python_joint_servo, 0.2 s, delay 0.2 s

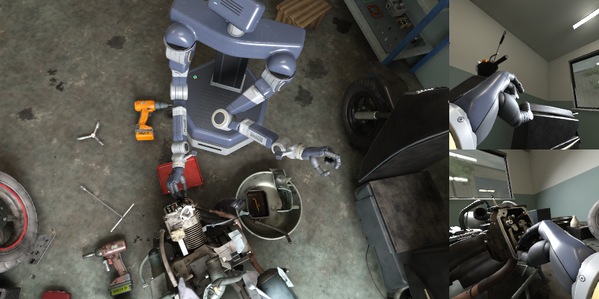R joints 8 6 -27 73 33 13 16, 600 -48 287, 70 58 -43, 71 -43 56, 10, tips 15 34 124, 24 60 126, 6 59 126, -10 40 66, -21 39 59. L joints -40 52 83 113 -35 15 14, 453 484 677, 66 75 4, 41 -32 -86, 12, tips 18 -28 106, 17 -66 108, 6 -43 74, -10 -40 66, -22 -39 60. Torso joints 22. Base. Camera 881 62 1641, -38 1 -92, -24 97 11
right.servo_j([0.142, 0.111, -0.466, 1.271, 0.574, 0.225, 0.274])
right.gripper.move(0.010)
right.move_thumb(0.015, 0.034, 0.124)
right.move_index(0.024, 0.060, 0.126)
right.move_middle(0.006, 0.059, 0.126)
right.move_ring(-0.010, 0.040, 0.066)
right.move_little(-0.021, 0.039, 0.059)
left.servo_j([-0.706, 0.905, 1.447, 1.974, -0.611, 0.257, 0.249])
left.gripper.move(0.012)
left.move_thumb(0.018, -0.028, 0.106)
left.move_index(0.017, -0.066, 0.108)
left.move_middle(0.006, -0.043, 0.074)
left.move_ring(-0.010, -0.040, 0.066)
left.move_little(-0.022, -0.039, 0.060)
torso.move(0.022)
base.move(0.000, 0.000, 0.000)

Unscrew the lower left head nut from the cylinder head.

right.servo_j([0.145, 0.112, -0.469, 1.269, 0.573, 0.228, 0.274])
right.gripper.move(0.000)
right.move_thumb(0.016, 0.044, 0.122)
right.move_index(0.023, 0.052, 0.124)
right.move_middle(0.005, 0.052, 0.123)
right.move_ring(-0.010, 0.041, 0.064)
right.move_little(-0.021, 0.039, 0.057)
left.gripper.move(0.013)
left.move_thumb(0.018, -0.027, 0.106)
left.move_index(0.017, -0.067, 0.108)
left.move_middle(0.006, -0.044, 0.073)
